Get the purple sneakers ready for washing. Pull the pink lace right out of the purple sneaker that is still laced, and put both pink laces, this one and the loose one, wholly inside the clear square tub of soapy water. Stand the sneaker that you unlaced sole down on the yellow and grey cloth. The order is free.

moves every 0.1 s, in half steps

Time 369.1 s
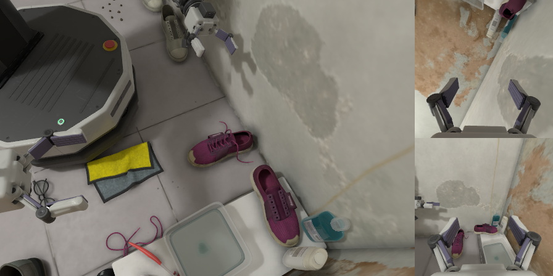C565 R462590284597507525526485405096e396517236 L515627373544507410582537543096e499545419

R499498502500500500460 L499498502500500500460
R499502502497494501460 L497498498503504495460
R498512503493486505460 L491498492508508491460
R500520504489478508460 L485496487512514484460
R500524504484472512478 L479496484515518477472
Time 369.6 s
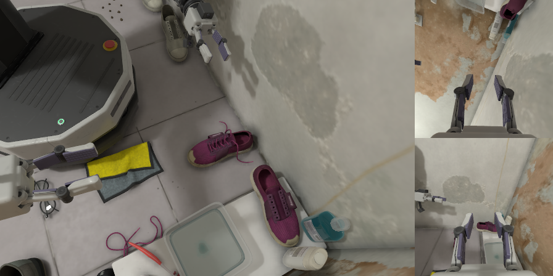C565 R462593284593512535537481409041e394516235 L512627370538509408588527539041e499544418

R500526504481470513500 L477496485517522473500
R499528506479470513500 L476496486517522473500
R499528506476472514500 L476496486517522473500
R500526504475472516500 L476496486517524473500
R498522503475474516500 L476496489516524472500
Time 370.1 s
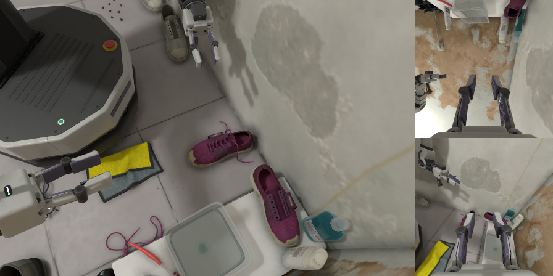C565 R462601285578532553562471427039e393512236 L506626366523517404597499523032e500540417

R498522503472474517500 L477496492514524471500
R498520503471476516500 L474496492511524472500
R498520503471476516500 L476496493511524472500
R498520503472476514500 L475496495511524472500
R499518502472476514500 L476498498511524472500
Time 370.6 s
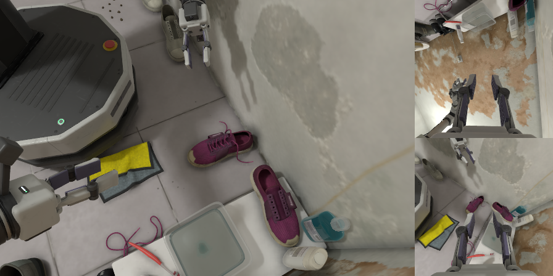C565 R462607286560555558580464451039e399506239 L500626365507524403596472500032e500535416

R499516502472476514500 L476498498510524471500
R498516503470476513500 L478496499510526471500
R498516503469476515500 L478496499510526471500
R496516503469478515500 L477498501508526470500
R497514501470478513500 L477498503507526472500
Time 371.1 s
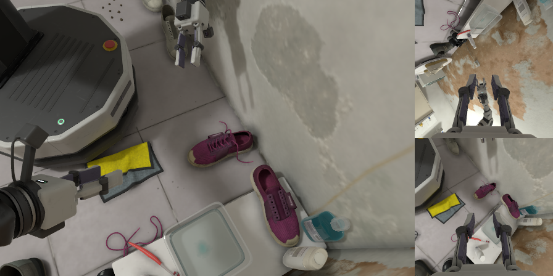C565 R461611286540576551591466479039e410497246 L494626364493532405583449477032e500530415

R499514502471476511500 L479498504507526472500
R500512500469476510500 L479498504505526471500
R497514501469476510500 L478500506505526471500
R497512501469476510500 L480498507504526472500
R499514502469476510500 L482498508502526471500
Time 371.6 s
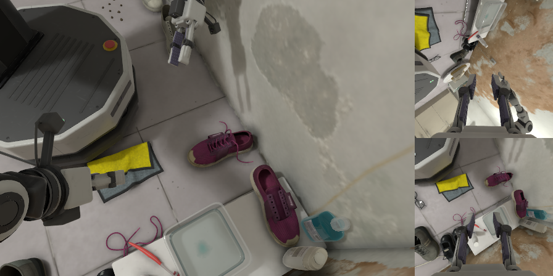C565 R461615285523591535596473508039e424491257 L489626365481539410559431457032e499526415

R499512502470476508500 L483500509502528471500
R497514501470476508500 L483500509502528471500
R497514501470476508500 L484498512502528471500
R499514502469476506500 L484498512501526473500
R500514500469474506500 L486498513501528473500
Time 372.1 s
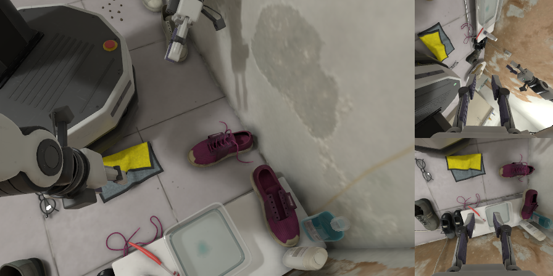C565 R461619285511599513592485535039e438488272 L485626368471547417528421445032e499522414

R499514502470474504500 L486500513501528473500
R499516502471474502500 L486500513500528472500
R499518502469474501500 L488500514500528472500
R499520502470472499500 L489498515500530472500
R501520503471472498500 L489498515499530474500
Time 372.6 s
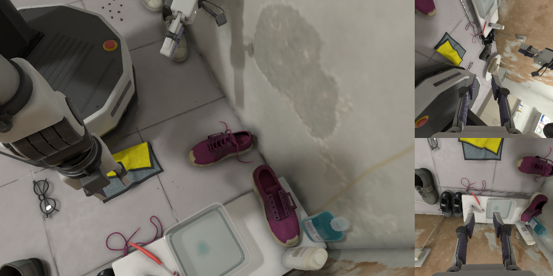C565 R461624285509599489581499559039e449491287 L482626372463555425493418443032e498518413

R500522500473472494500 L489500515498530476500
R500526500475472491500 L491500516499530474500
R502530501478472485500 L493500517499530474500
R503532502483476481500 L493500517498530476500
R503530504488482480500 L495500518498530476500
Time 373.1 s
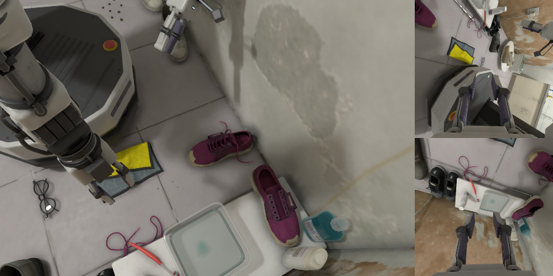C565 R462632285525593474565504576039e457502295 L480626376457563435460422451032e498514413

R503524504495486481500 L496498519498530476500
R501514503498492487500 L496498519498530476500
L496498516497528477500
L498498512498524483500
L499498511498518487500
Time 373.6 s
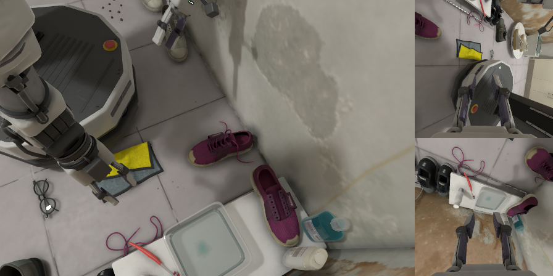C565 R462635286533591474561500579039e458508293 L480626380456569443437431465032e497510412

L501500507499512493500
hold
hold
L497498501
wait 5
R499502502 L500504500
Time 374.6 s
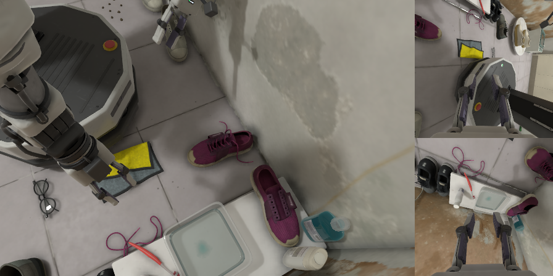C565 R462635286533591474562500579039e458508293 L480626380455571446433433468032e496509412

R499510502e499514497 L500512500e500516500
R500520500e499524497 L500522500e500526500
R498530499e499534497 L497530501e500532500
R500536500e501540498 L497536501e500540500
R499546502e501550498 L497544501e502548501
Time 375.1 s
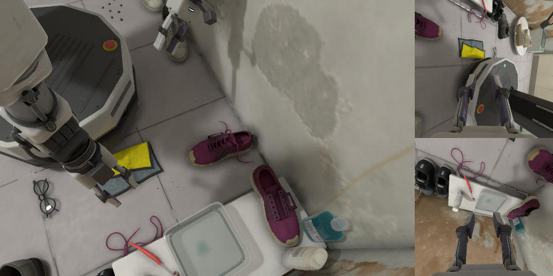C565 R462641286533591474562500579039e458514293 L480633380455571446433433468032e497516412

R499552502e503556499 L500552500e502556501
R499550502e501554498 L500550500e502554501
R500546500e501550498 L500548500e502550501
R500538500e501542498 L500538500e500542500
R497538501e501542498 L500538500e502542501
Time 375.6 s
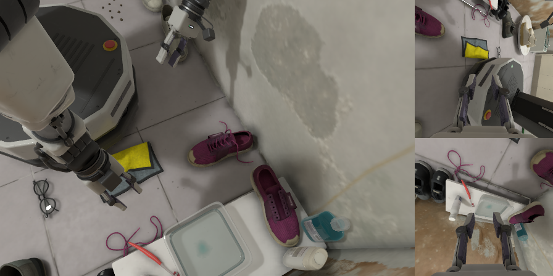C565 R462654286533591474562500579039e458527293 L480646380455571446433433468032e497529412

R497534501e500540500 L499534502e500538500
R500538500e500542500 L499538502e500542500
R500540500e500546500 L497542501e500546500
R500542500e501546498 L498542499e500546500
R500534500e498538499 L500534500e500538500
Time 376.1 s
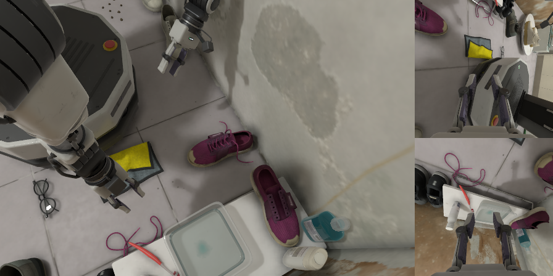C565 R462665286533591474562500579039e458538293 L480656380455571446433433468032e497539412

R499538502e500542500 L500538500e500542500
R499544502e500548500 L499544502e502548501
R500546500e501550498 L500546500e502550501
R500538500e499542497 L500538500e500542500
R499538502e500544500 L498540499e500544500
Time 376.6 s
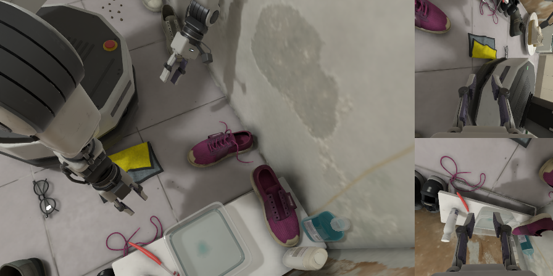C565 R462675286533591474562500579039e458549293 L480667380455571446433433468032e497550412

R499542502e500546500 L497542501e500546500
R500546500e501550498 L500546500e502548501
R500540500e499544497 L500540500e502544501
R500536500e499542497 L500538500e500542500
R500538500e498542499 L499538502e500542500
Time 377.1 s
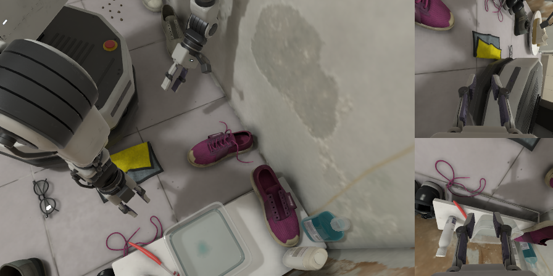C565 R462686286533591474561500579039e458560293 L480678380455571445433433468032e497561412

R500542500e500546500 L499542502e500546500
R499544502e501548498 L500544500e500548500
R497544501e501550498 L500546500e500550500
R500542500e501548498 L498544499e500548500
R500540500e501544498 L498540499e500544500
